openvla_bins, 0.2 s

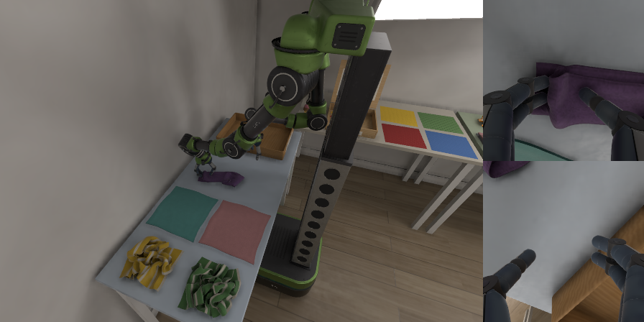R 73 -48 1370, -4 69 72, -40 -67 63, 70, tips 0 -44 145, 12 43 146, -12 43 147. L -207 72 1345, 1 75 66, 100 -3 2, 37, tips 0 28 146, 12 -25 147, -12 -27 146. Base. Camera 1760, 0 -75 -66

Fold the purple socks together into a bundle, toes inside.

128 128 128 128 128 128 143 128 128 128 128 128 128 128 128 128 130 128 128 128 128 128 55 128 126 128 128 131 128 128 130 129 128 128 128
